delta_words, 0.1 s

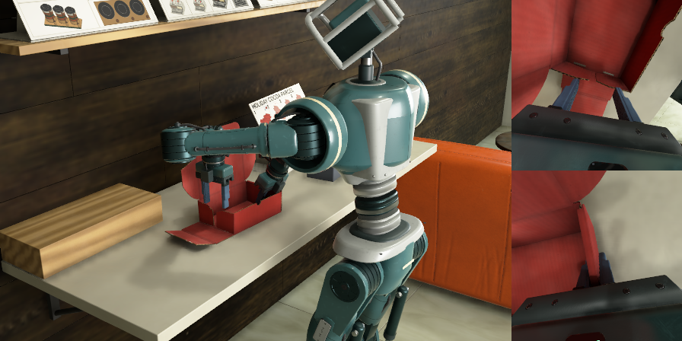R 7 808 1922, -37 87 32, 66 0 76, 10. L -131 734 1737, 2 100 1, 81 -1 -59, 62. Base. Camera 830, 0 34 94, 100 1 0

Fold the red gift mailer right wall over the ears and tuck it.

R down 7 tipaway 0 close 1 L left 14 up 15 near 16 ccw 12 tipright 4 close 15 B500500500
